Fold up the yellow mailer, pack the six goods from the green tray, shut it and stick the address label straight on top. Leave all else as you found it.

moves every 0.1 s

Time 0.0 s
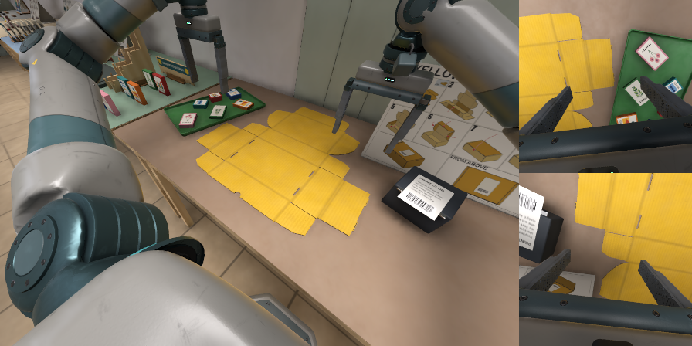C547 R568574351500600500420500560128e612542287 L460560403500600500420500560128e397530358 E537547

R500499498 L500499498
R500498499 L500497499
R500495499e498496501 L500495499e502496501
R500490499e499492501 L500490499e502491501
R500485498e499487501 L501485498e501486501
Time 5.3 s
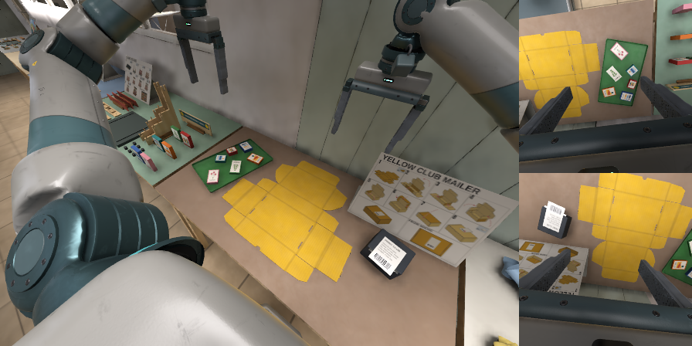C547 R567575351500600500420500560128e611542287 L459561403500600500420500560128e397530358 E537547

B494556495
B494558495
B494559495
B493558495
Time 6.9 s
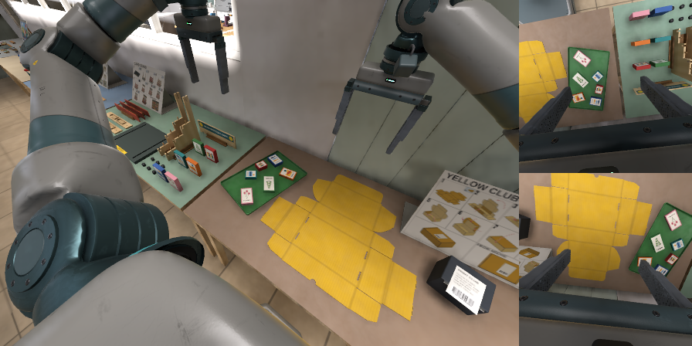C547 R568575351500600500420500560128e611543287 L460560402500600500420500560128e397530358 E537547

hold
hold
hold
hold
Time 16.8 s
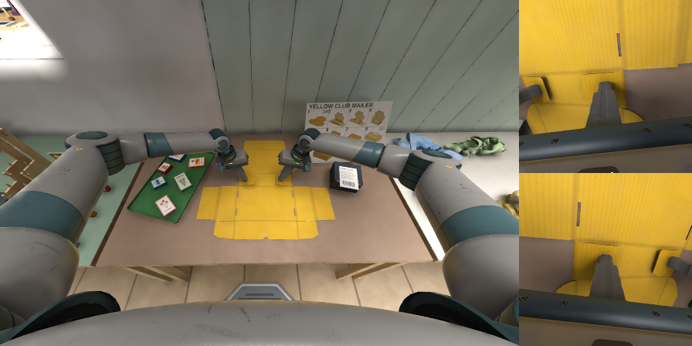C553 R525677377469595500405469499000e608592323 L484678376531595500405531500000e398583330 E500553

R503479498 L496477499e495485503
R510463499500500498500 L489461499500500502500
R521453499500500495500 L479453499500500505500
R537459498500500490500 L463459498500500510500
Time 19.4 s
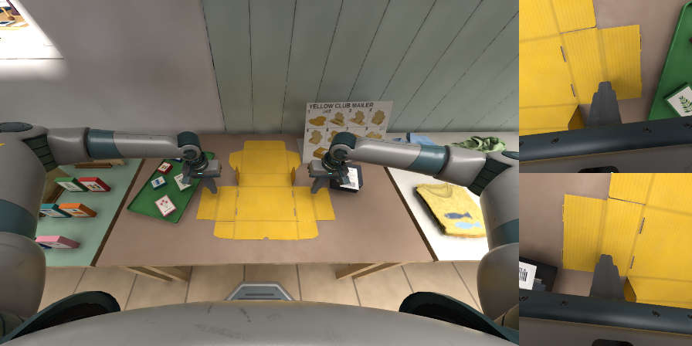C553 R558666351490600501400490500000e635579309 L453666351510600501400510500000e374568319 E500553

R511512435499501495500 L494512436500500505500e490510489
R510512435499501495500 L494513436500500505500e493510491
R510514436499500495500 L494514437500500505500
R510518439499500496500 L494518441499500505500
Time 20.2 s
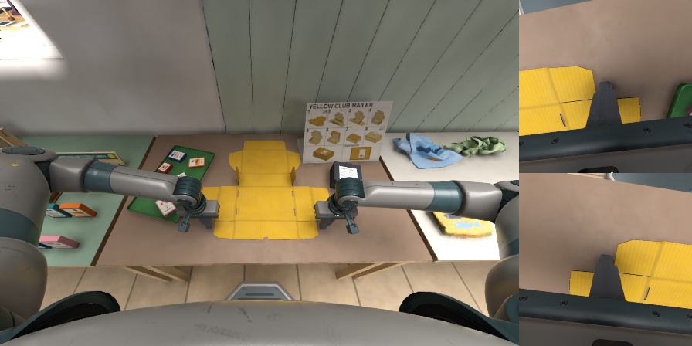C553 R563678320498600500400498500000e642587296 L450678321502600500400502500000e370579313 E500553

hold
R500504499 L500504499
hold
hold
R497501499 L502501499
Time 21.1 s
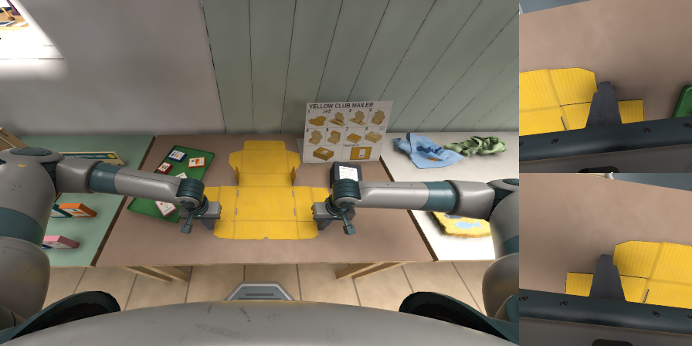C553 R562680320499600500400499500000e640588298 L451680320501600500400501500000e372581314 E500553

R495489499500500501500 L504489500
R496482499 L504481499500501499500e499488504
R494476499500500502500 L506475499500501498500e499484505
R489471500 L511471499500500497500
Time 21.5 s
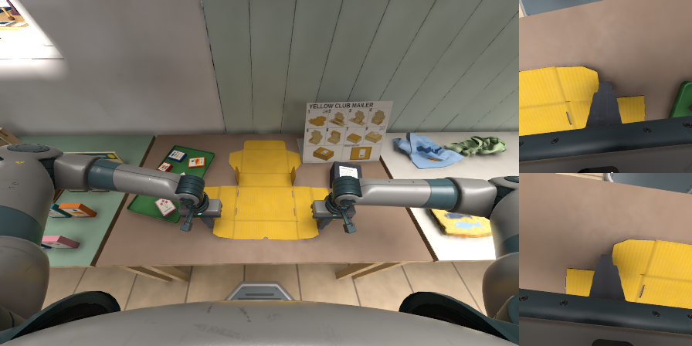C553 R560675320498600500400498501000e641586298 L453675320502600500400502501000e372578315 E500553

R484469500500500503500 L516470499500500497500
R477470500500500505500 L522470499500500496500
R472472500500500506500 L528472499500500494500
R466477500500500509500 L533477499500500491500
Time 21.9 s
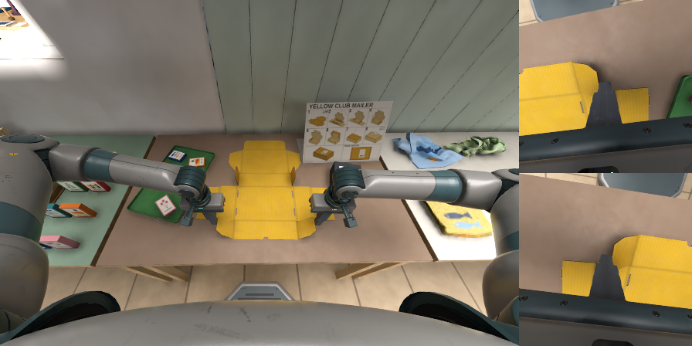C553 R554665320494600500400494501000e640583302 L459665320505600500400505500000e374574318 E500553

R463483500500499510500 L537483499500500489500
R460490500501500512500 L539491499500500488500e510505506
R459497500501500512500 L541497499501500488500
R459506500501500512500e488514506 L540506499501500488500
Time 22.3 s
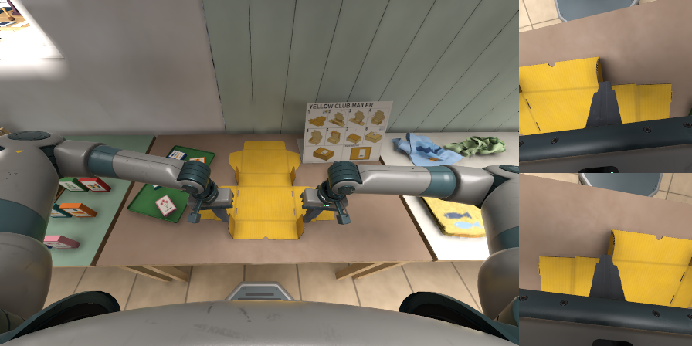C553 R542660320482598500402482501000e636585305 L471660321518598500402518500000e377575320 E500553

R462515500500500511500 L538515499500500489500
R466525500500500509500 L534523500500501490500
R472531499500500508500 L528530499500500492500
R480535498 L519535498
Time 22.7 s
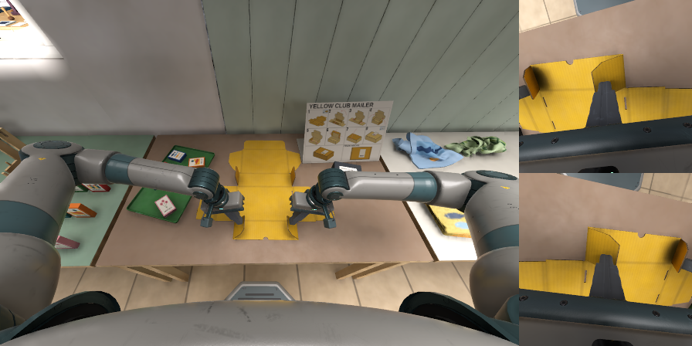C553 R530668320471596500404471501000e632592305 L483668320529596500404529500000e381583320 E500553

R488534498 L512534498
R495526499 L505527499
R498518499 L502519499e504509499
R500510499 L500510499
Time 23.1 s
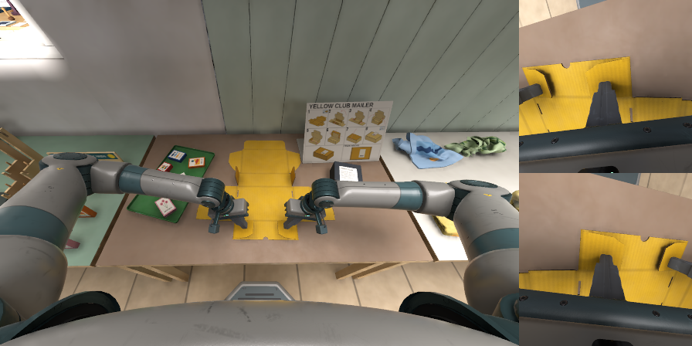C553 R527677320469595500405469501000e629598304 L486677320531595500405531500000e384590318 E500553

hold
R501504499
R501502499 L499502499
R501491499 L499492499
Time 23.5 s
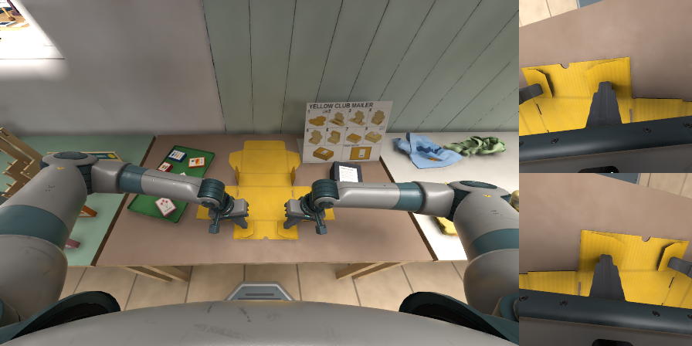C553 R527678321469595500405469500000e629598304 L486678321531595500405531500000e384590319 E500553

R503478499 L497479499
R511463499500500498500e509476506 L489463499500500502500
R521454498500500495500e513467507 L478453499500500505500
R537460498500500490500 L462459499501501510500
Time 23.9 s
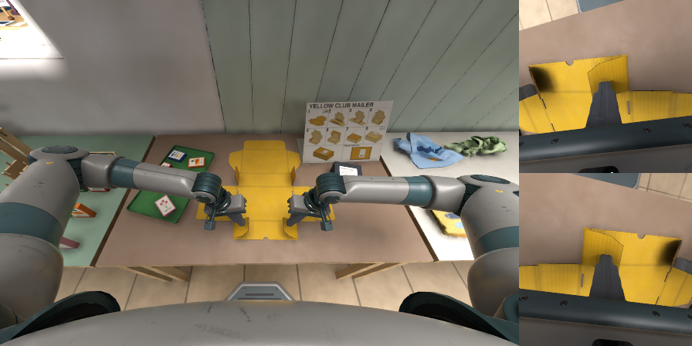C553 R529670320470595500405470501000e632592304 L484670320530595500405530500000e381583319 E500553

R547472498500500487500 L452472499500501513500
R539485499500500489500 L461485499500500511500
L478493499
R508498499
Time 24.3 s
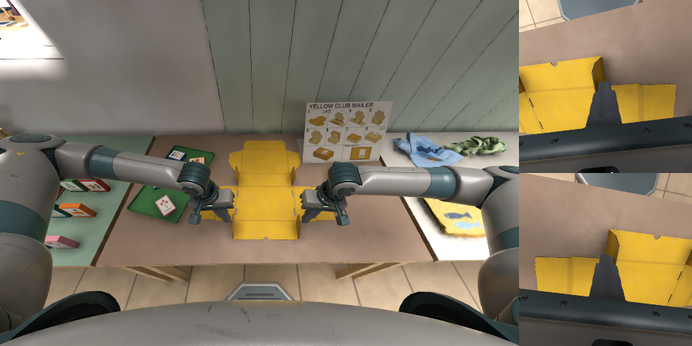C553 R543661320482598501402482501000e637584304 L470661320518598500402518500000e376575319 E500553

hold
hold
hold
hold
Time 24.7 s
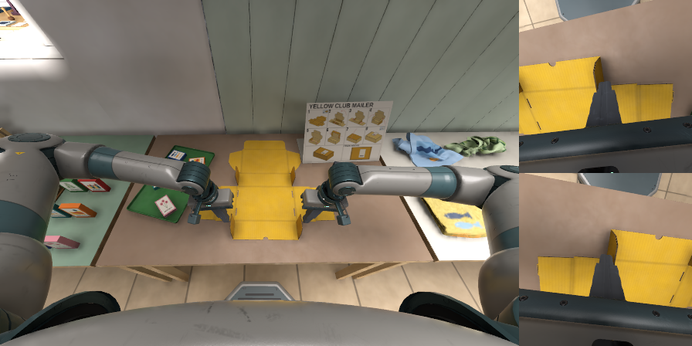C553 R543661320483599500401483501000e637584304 L470661320517599500401517500000e376575319 E500553

R523500502500500499500 L476501502500500501500e482490488
R545502506 L454503507e465484474
R560507518500500497500 L440507519500500503500
R559512529500500495500 L440512530500500505500
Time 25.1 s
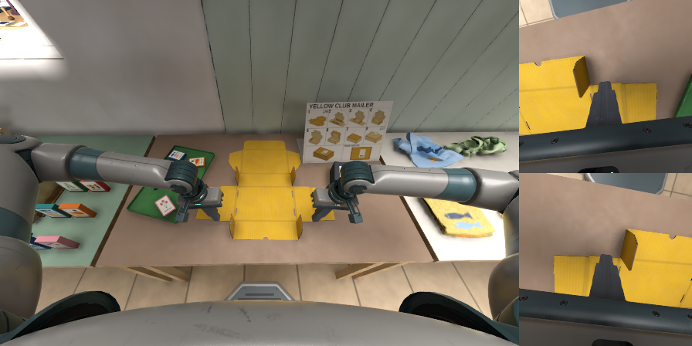C553 R555662322484599500401484501000e644580296 L458662322515599500401515500000e367571312 E500553

R555516541500500493500 L444516542500500507500
R552519547500500492500e503491500 L447519548500500507500
R551521549500500492500 L449521550500500508500
R548522546500500492500 L452522547501500508500
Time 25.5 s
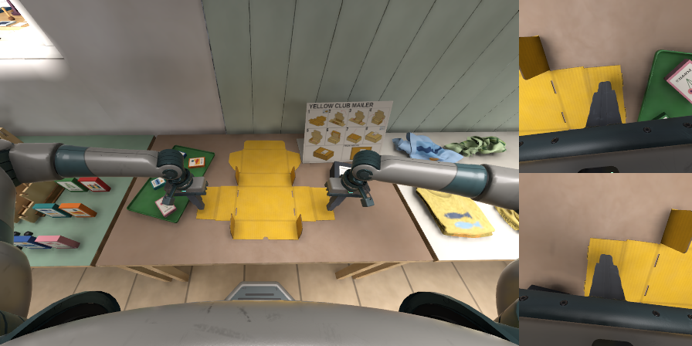C553 R570667335491600500400491500000e647577295 L442667336509600500400509500000e362568308 E500553

R538527536 L462526537501500506500
R526530524501500496500 L474530525501500504500e508509506
R514528512 L486528513
R506521505 L494521505
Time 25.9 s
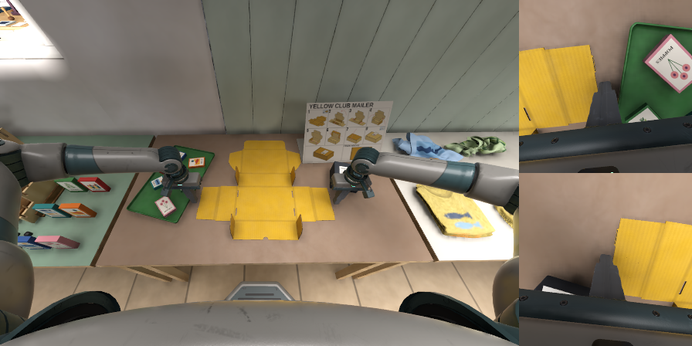C553 R583678348497600499400497500000e645579296 L430678348502600500400502500000e364570309 E500553

R502512500 L498512500501500501500
hold
L500503499
hold
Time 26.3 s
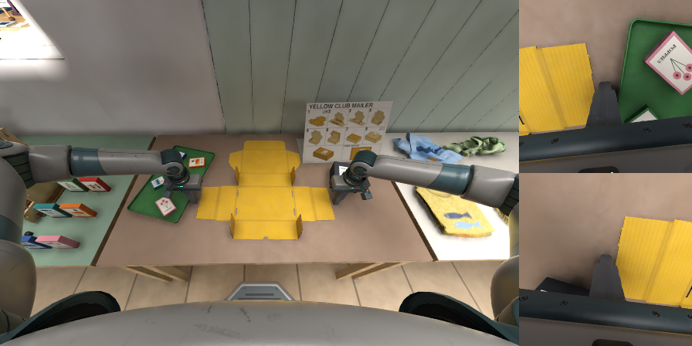C553 R584680349498600500400498500000e645580297 L429680349502600501400502500000e365572310 E500553

hold
R494502499 L505501499
R489500499 L509500499
R488500499500500500500 L510500499
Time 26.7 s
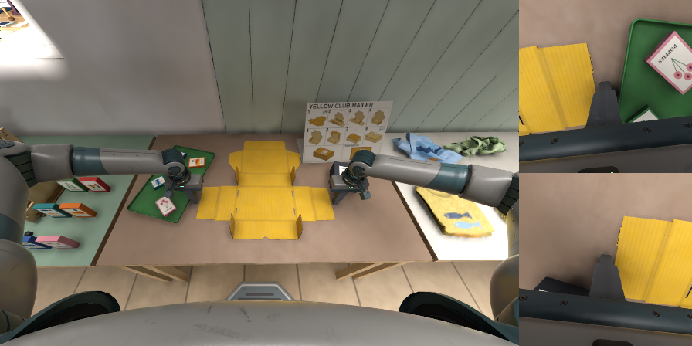C553 R583680349499600500400499500000e644581297 L430680349501600500400501500000e365572310 E500553

R490499498 L509499499
R494494498 L505494499
R496488498 L504488499
R495479499 L504479499
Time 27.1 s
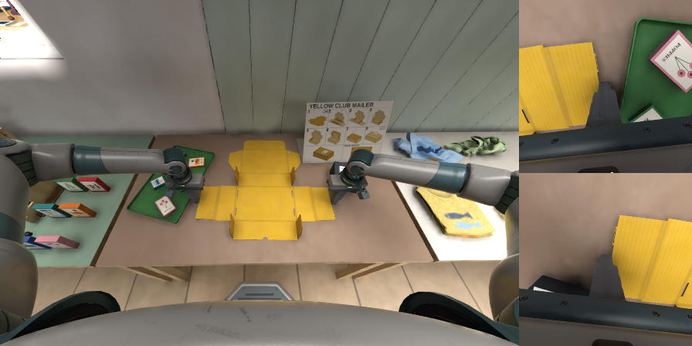C553 R581678348499600500400499500000e644580297 L432678349501600500400501500000e366571310 E500553

R492474499 L508474499
R487471499e498488508 L513471499
R482470499 L518471499
R478473500 L522473499
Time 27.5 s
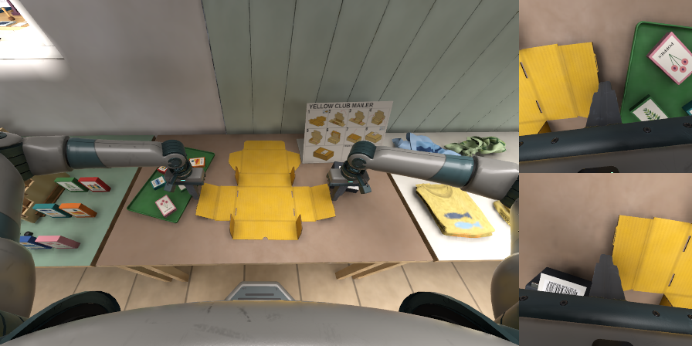C553 R579670348500600500400500501000e644577299 L434670349500600500400500500000e366568312 E500553

R480478499 L520478499e508490510
R498489499 L502488499e498492500
R518501499 L482501499e488496489
R527524499500500502500 L472524499500500498500e486509484
